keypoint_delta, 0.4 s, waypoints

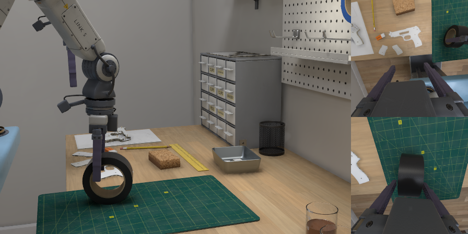R -188 329 1014, -7 100 -1, 6 -1 -100, 72. L -288 143 1249, 0 100 0, 23 0 -97, 80. Camera 409, 0 20 98, 100 2 0

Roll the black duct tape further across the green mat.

R589494506390464494390465494 L500500500
